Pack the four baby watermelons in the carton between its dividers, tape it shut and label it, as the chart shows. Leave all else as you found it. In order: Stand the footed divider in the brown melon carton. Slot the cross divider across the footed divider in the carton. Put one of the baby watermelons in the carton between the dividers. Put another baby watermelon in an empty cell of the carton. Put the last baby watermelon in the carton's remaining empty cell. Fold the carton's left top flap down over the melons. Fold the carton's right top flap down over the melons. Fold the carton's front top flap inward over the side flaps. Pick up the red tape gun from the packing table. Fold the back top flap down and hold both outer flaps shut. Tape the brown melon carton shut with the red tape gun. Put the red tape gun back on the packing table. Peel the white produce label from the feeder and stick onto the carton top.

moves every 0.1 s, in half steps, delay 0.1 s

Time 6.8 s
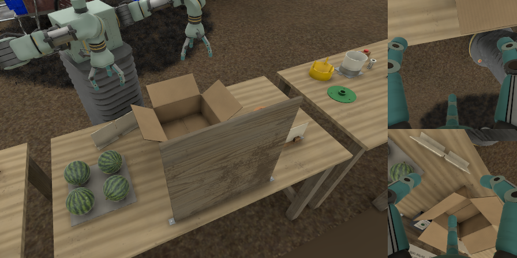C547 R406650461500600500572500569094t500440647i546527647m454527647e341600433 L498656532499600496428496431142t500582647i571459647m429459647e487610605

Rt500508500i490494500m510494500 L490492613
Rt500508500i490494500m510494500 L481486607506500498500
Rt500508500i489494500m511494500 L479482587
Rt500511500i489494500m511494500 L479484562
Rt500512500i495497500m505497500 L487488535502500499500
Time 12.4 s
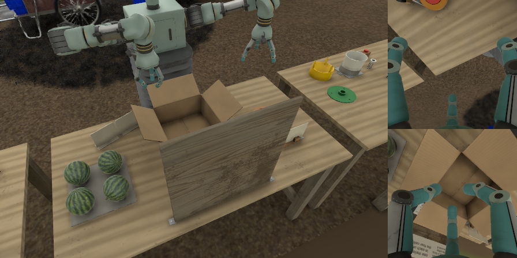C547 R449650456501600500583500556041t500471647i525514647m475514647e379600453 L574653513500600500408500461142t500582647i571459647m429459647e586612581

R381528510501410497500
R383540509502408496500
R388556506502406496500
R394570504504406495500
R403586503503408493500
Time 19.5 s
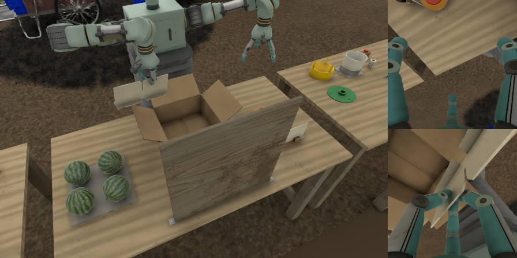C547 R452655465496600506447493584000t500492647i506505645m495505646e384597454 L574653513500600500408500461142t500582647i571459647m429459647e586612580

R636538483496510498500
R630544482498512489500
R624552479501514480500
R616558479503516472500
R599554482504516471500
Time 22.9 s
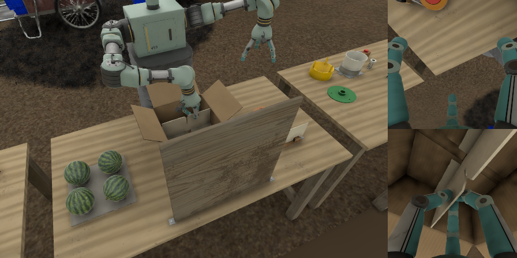C547 R495704458515599500460506591000t500492647i506505645m495505646e418633447 L574653513500600500408500461142t500582647i571459647m429459647e586612580

R498518501t500513493i486490491m514490490
Rt500504498i495497497m505497497
Rt500499500i501500500m499500500
Rt500498500i502501500m498501500
Rt500497500i503501500m497501500
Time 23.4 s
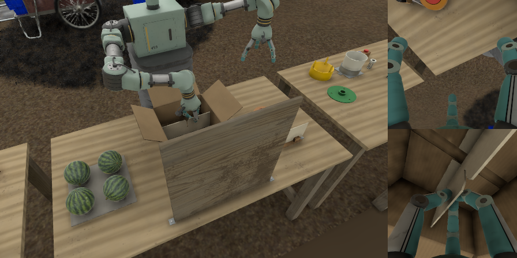C547 R496707458515599500460506591003t500490647i507506646m493506647e418635447 L574653513500600500408500461142t500582647i571459647m429459647e586612581

Rt500497500i504502500m497502500
Rt500488499i511505500m489505500
Rt500490499
hold
Rt500498500i504501501
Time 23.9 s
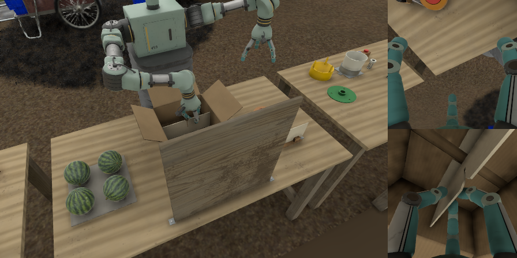C547 R496707458515599500460506591021t500480647i515510646m485510646e418635447 L574653513500600500408500461142t500582647i571459647m429459647e586612580

Rm498500500
hold
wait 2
R497484502 L499502488498492501500t500492500i493504500m507504500
R494470502 L501510470496484505500t500488500i489506500m511506500
R485444496502500499500 L505522439493468507500t500489500i490506500m510506500
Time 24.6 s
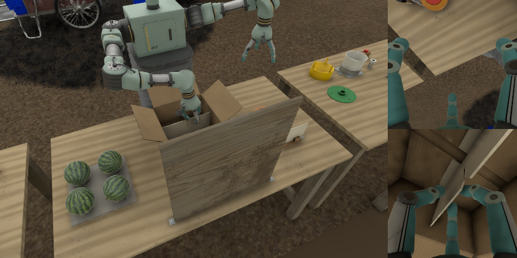C547 R496706459515599500460506591028t500478647i519511647m481511646e418635447 L574653512500600499409500459139t500578647i567461647m433461647e586612580

R472424490 L508534412489452512500t500491500i491505500m509505500
R449412481504500499500 L516548395489440512500t500494500i490506500m510506500
R428410476506500498500 L523558391489434512500t500495500i490506500m510506500
R408414468509500499500 L534566400492432510500t500495500i491505500m509505500
R396418464511500498500 L544574412496430508500t500493500i490506500m510506500
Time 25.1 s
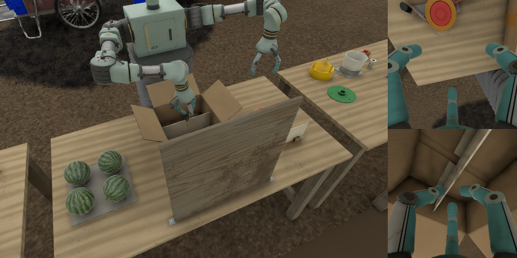C547 R487692455516599503460504592028t500478647i519511647m481511646e410626446 L578662494493599492429490430107t500565647i552470647m448470647e587615569

R387422465512500499500 L557584428503430508500t500492500i490506500m510506500
R384426467510500500500 L567590438510432508500t500492500i490506500m510506500
R381430474509500503500 L568592444511434509500t500492500i490506500m510506500
R378436481509500506500 L566588444510436508500t500492500i490506500m510506500
R375442490508498512500 L553576433504438507500t500491500i489506500m511506500
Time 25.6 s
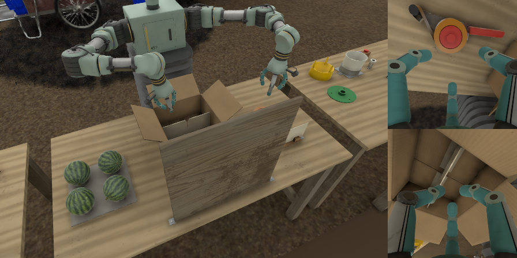C547 R463676448516598510460497592028t500478647i519511647m481511646e383616448 L591681478490599493474491404074t500552647i536479647m464479647e584625552

R372446497507498514500 L538562421498442504500t500490500i489506500m511506500
R370452501504498517500e416458533 L520546402487446499500t500488500i495503500m505503500
R369456502502498518500 L505532386481448493500t500488500i495503500m505503500
R368458498498500516500 L491522373478450488500t500487500
R369460492497500514500 L484516366475452485500t500496499i493504498m507504498
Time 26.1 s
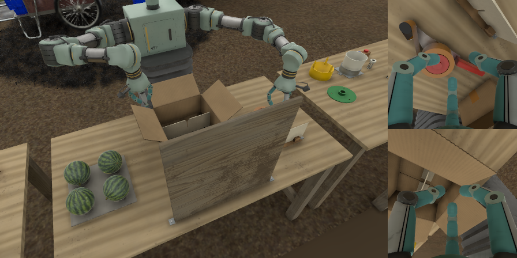C547 R440667448506599513460491591028t500478647i519511647m481511646e368610453 L596691460493599485508486401050t500537647i527485647m473485647e580631539

R368460480495500511500 L480514364476454482500t500486495i481511491m519511491
R369462475493498507500 L480512371477456484500t500496499i496502499m504502499
R371462466489498505500 L483508396483464485500t500498501i505497502m495497502
R372462464488500503500 L486504425487474487500
R375462461487500502500 L491498458
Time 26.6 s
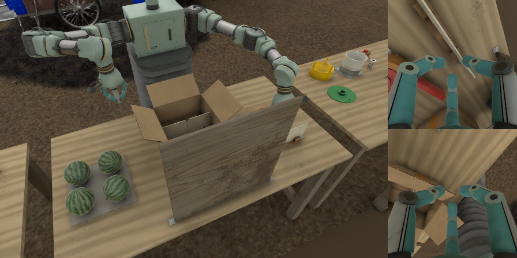C547 R411659442501600507460494591028t500478647i519511647m481511646e346607466 L593695433510595471536470412037t500528646i522487646m478487646e566636518

R384464465488500501500
R409470472489500502500
R435478479 L499498503
R463486489
R482492495498500501500
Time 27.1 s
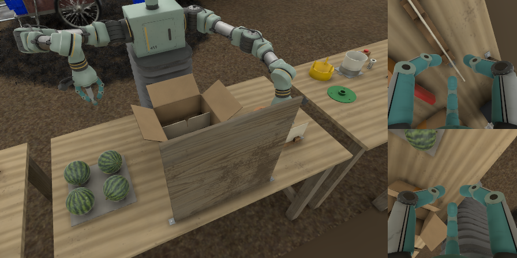C547 R393654436500600501460499592028t500478647i519511647m481511646e336608474 L593694431513594470537467413041t500529647i525486647m475486647e564637516

hold
hold
hold
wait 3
R505496504 L502498506
hold
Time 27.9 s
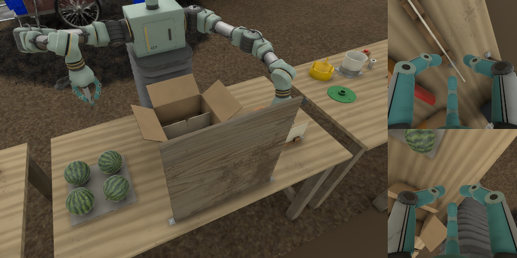C547 R392654435500600501460500592028t500478647i519511647m481511646e335608475 L593695431513594470537467413041t500529647i525486647m475486647e564637516

R505496504
hold
hold
hold
L498504504
L498512504
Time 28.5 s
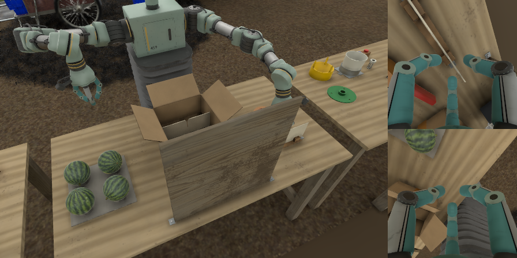C547 R393654436500600501460500592028t500478647i519511647m481511646e335608475 L593695431513594470537467413041t500529647i525486647m475486647e564637516

L499528503
L499540503497498499500
L501550502
L501550502t500496500i496502500m504502500
L499542503499500498500t500495500
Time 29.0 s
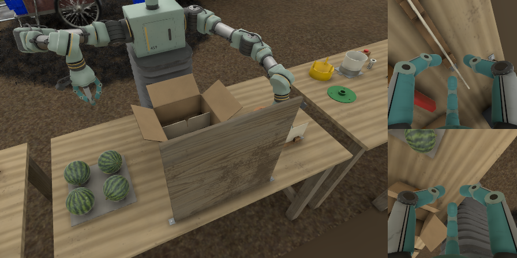C547 R393654435500600501460500592028t500478647i519511647m481511646e335608474 L593703430514594469538466414040t500528647i524486647m476486647e563642516

L497530502t500495500i495503500m505503500
Lt500495500i495503500m505503500
L498506504t500495500i495503500m505503500
Lt500495500i495503500m505503500
Lt500495500i495503500m505503500
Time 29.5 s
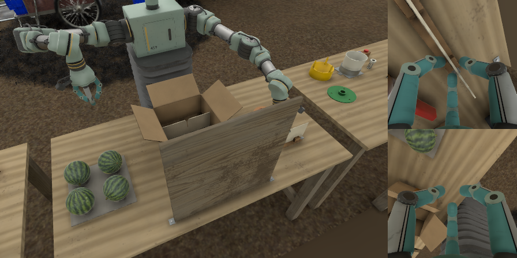C547 R393654435500600501460500592028t500478647i519511647m481511646e335608475 L593707430514594469537466414025t500520647i518490647m482490647e562644515

Lt500495500i495503500m505503500
Lt500495500i495503500m505503500
Lt500495500i495503500m505503500
Lt500495500i495503500m505503500
Lt500495500i495503500m505503500
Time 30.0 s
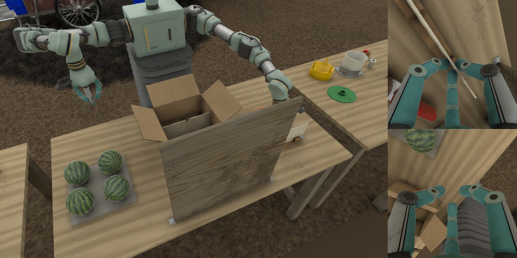C547 R393654435500600501460500592028t500478647i519511647m481511646e335608475 L593707430514594469537466414010t500513647i511494647m489494647e562644515

Lt500499499i495503499m505503499
Lt500500499i494504499m506504499
Lt500492496i492506494m508506494
Lt500485493i486509489m515509489
Lt500480490i481512484m519512484
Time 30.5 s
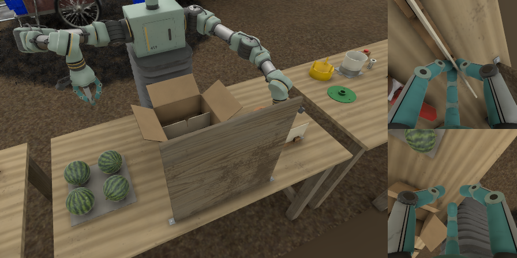C547 R393654435500600501460500592028t500478647i519511647m481511646e335608475 L593707430514594469537466414003t500513647i506496647m494495647e562644515

Li481512486m518512486
hold
L499492503
L499484503
L497466502497500499500
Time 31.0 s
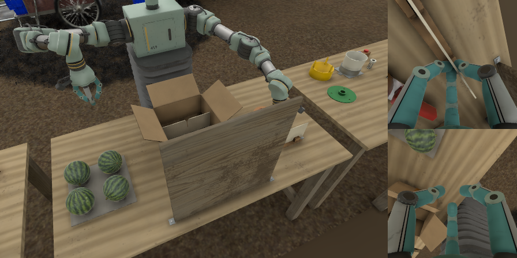C547 R393654436500600501460500592028t500478647i519511647m481511646e335608474 L593707430514594470538467414001t500511647i506495646m495495646e562644515

L491444504
L475426505497494499500
L454414507496490501500
L433408512493482500500t500485491
L415404517493474500500
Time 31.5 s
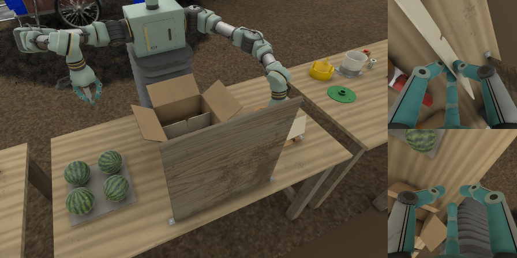C547 R393654435500600501460499592028t500478647i519511647m481511646e335608475 L589695430515594468540465415000t500509646i505496646m495496646e565638518

L404402522491468501500
L399400525491464501500
L396400529488462501500
L396400529488460501500
L394402528491458501500
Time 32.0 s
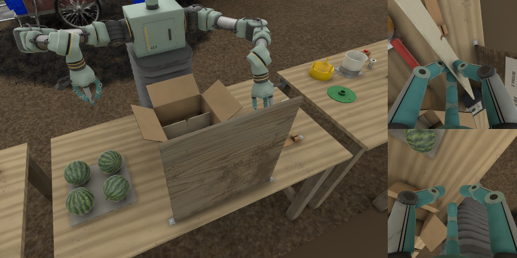C547 R393654436500600501460499592028t500478647i519511647m481511646e335608475 L570676434523591466558459429000t500509646i505495646m495496646e570627524

L393406527496456501500
L388414527501452502500
L384422528506446506500
L378434527513442508500
L375446526516436513500
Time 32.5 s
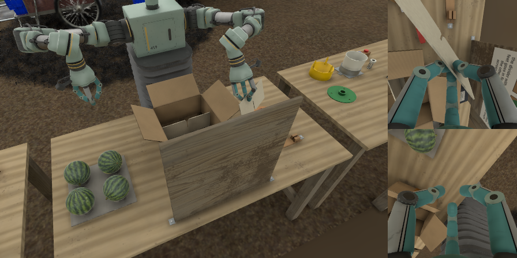C547 R393654435500600501460499592028t500478647i519511647m481511646e335608474 L548658440531591474578459453000t500509646i505495646m495496646e563613519

L374462525520434518500
L375480522518432524500
L374500517515434526500
L376520514509438528500
L380542509505440528500
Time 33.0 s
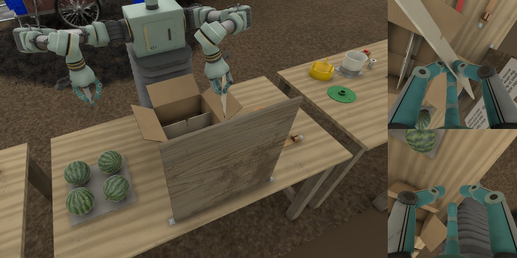C547 R392654435500600501460500592028t500478647i519511647m481511646e335608474 L522654444525597498596475489000t500509646i505496646m495496646e546605506

L382558505500442529500e460582455
L387568501496444527500
L389572500492446524500
L405564499492454520500
L426550502494464516500e480564485
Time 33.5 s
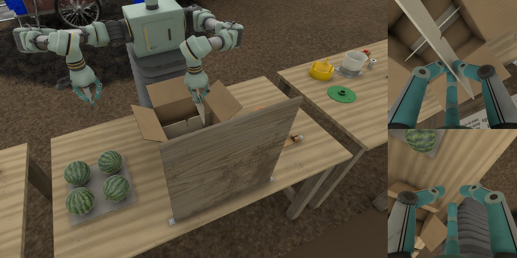C547 R393654435500600501460499592028t500478647i519511647m481511646e335608474 L498666444506600503596493528000t500509646i505496646m495496646e538619498

L453530503495476511500e487536492
L476514504
L491504504
hold
hold
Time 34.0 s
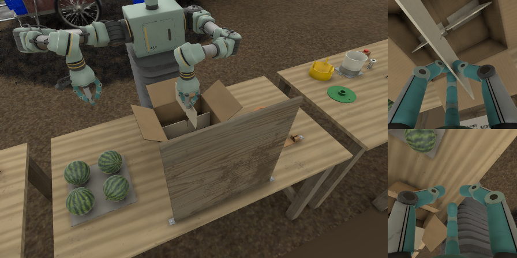C547 R393654436500600501460500592028t500478647i519511647m481511646e335608474 L490672444500600501591500540000t500509646i505496646m495496646e535627496

hold
hold
hold
L502498503
L504498502
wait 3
L501502502501502497500
L501508502499502496500
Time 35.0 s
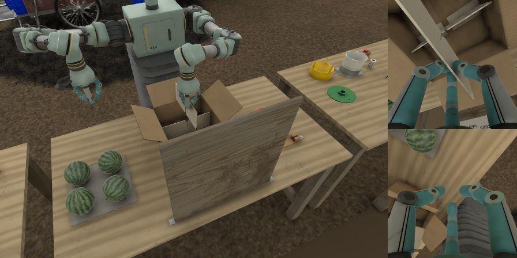C547 R393654435500600501460500592028t500478647i519511647m481511646e335608474 L490672444500600501591500540000t500509646i505496646m495496646e535628496

L501522502500504493500
L501534502502504492500
L502546503
L502552503
L502554503
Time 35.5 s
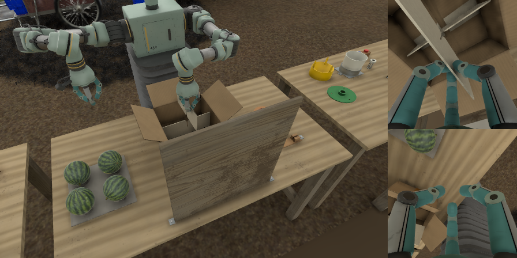C547 R393654435500600501460500592028t500478647i519511647m481511646e335608474 L491677444504600502592495539000t500509646i505496646m495496646e534630495

L501554504
L501552504
L501550504
L501544502
L501540502
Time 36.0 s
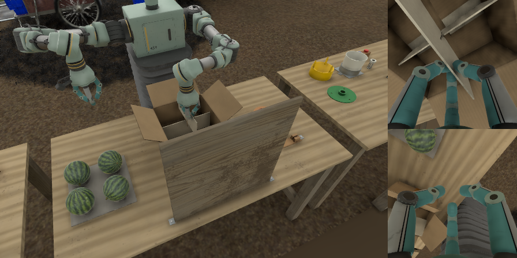C547 R393654435500600501460500592028t500478647i519511647m481511646e335608474 L491689444505600502592495538000t500509646i505496646m495496646e534639496

L501534502
L501530504
L501530504
L501530504
L501536504
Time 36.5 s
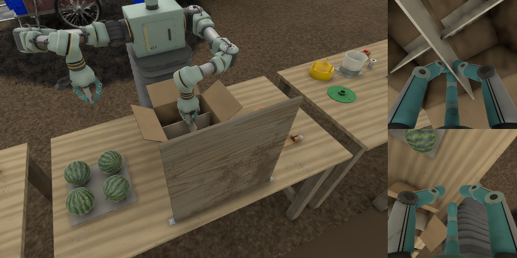C547 R393654435500600501460500592028t500478647i519511647m481511646e335608474 L491696444505600502592495538000t500509646i505496646m495496646e534642496

L501538502
L501540502
L501538502e493518500
L501530504e496514501
L501522504t500488494i486509491m514509491e498506501
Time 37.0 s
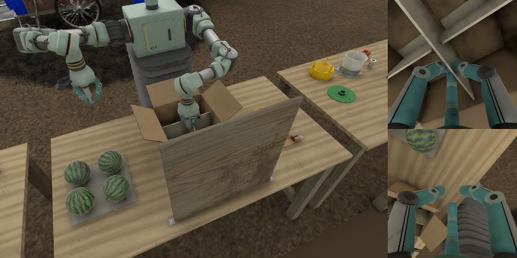C547 R393654435500600501460500592028t500478647i519511647m481511646e335608474 L491704444505600502592495538000t500509646i505495646m495496646e534648496

L501512504t500496498i495503497m505503497e498506501
Lt500501500i501500500m499500500
Lt500502500i502499500m498499500
Lt500503500i503499500m497499500
Lt500504499i503498499m497498499
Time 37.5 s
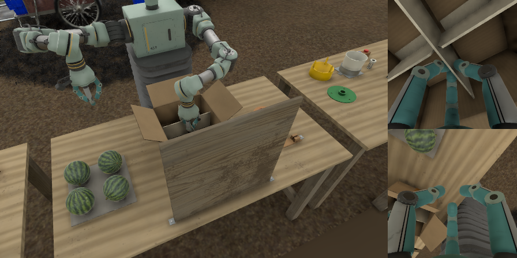C547 R393654435500600501460500592028t500478647i519511647m481511646e335608474 L491707444505600502592495538004t500511647i507494646m493495646e534648497

Lt500511499i511494500m490495500
Lt500509500i511495500m490495500
hold
Li504499501m495498501
hold
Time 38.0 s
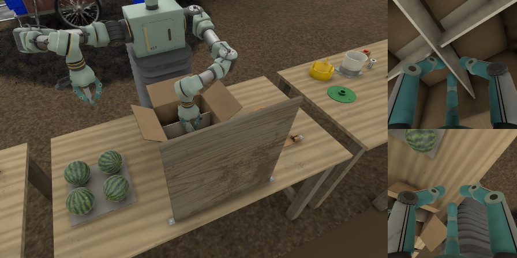C547 R393654435500600501460500592028t500478647i519511647m481511646e335608474 L491707444505600502592495538025t500522646i517489646m483490646e534648497

hold
hold
hold
R500504493t500498500i501501500m498501500 L501484502
R499514477501500502500t500490500i509505500m491505500 L503468505
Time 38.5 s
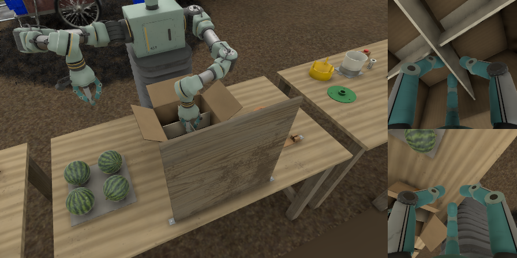C547 R393654435500600501460500592028t500478647i519511647m481511646e335608474 L491707444505600502592495538028t500522646i519489647m481489647e534648497

R495530450503500505500t500482500i516509500m484509500 L509440513503500501500
R493544425503500508500t500476500i522513500m478513500 L518420524509500499500
R489556406501500509500t500474500i524514500m476514500e550500456 L535408541516500499500
R488562392497500507500t500473500i525514500m475514500 L552408559522500500500
R487562388492500506500t500479500i519511500m481511500 L568412575523500502500
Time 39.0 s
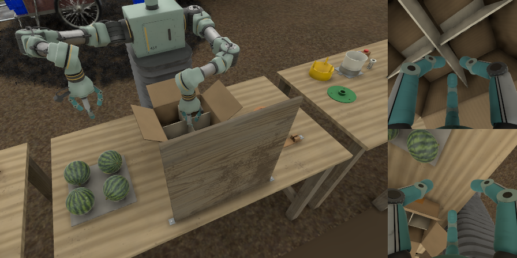C547 R391662423496600503460496592085t500449647i543525647m457525647e342608468 L494694448505600507592492538028t500522646i519489647m481489647e538637498

R486562386486500505500i512507499 L577418585524500503500
R486562386480500506500 L584424593521500505500
R485562385476500504500 L587428596517500508500
R486562384472500502500 L589432596509500510500
R488564385471500500500 L591436598506498513500
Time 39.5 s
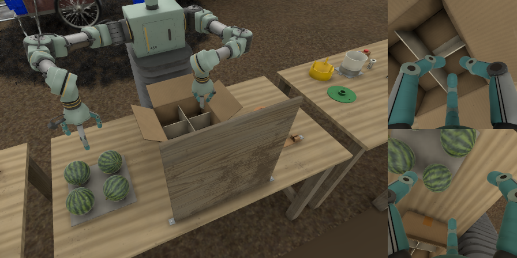C547 R388675399493600493460504592119t500432647i559534647m442533647e351614460 L510679465502598520593490537028t500522646i519489647m481489647e555627509

R490566386467500498500 L593438599502498513500
R492566387464500497500 L595440598501498512500
R492564392463500496500 L598444595497498509500
R492560399466500496500 L602448593494500506500
R495548421471500496500 L605454591492500503500
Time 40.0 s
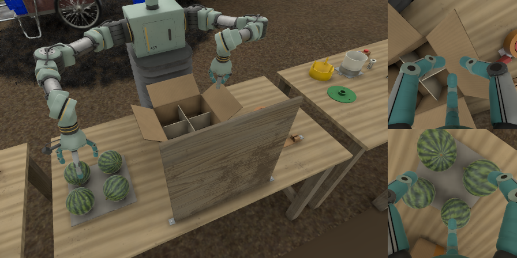C547 R386688375494596472460523589120t500432647i559534646m442534647e358625454 L529667483494598520593498538028t500522646i519489647m481489647e574622531

R498534443478502496500 L610458587490500500500
R500518468 L615462584489500498500
R500506486492500498500 L616466583485500496500
L620468581484500494500
L619470579483500492500
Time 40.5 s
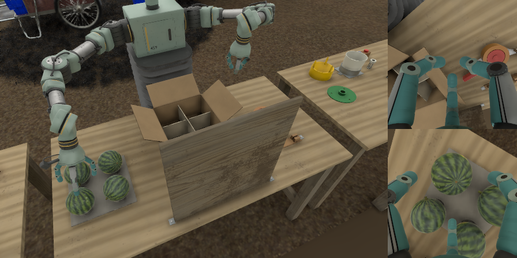C547 R385695365496592462461534586120t500432647i559534646m442534647e361629453 L549660498494599513593500538028t500522646i519489647m481489647e583618552

L616470579484500491500
L607472573486500493500
L588476559488500493500
L564482544492500496500
L537488526
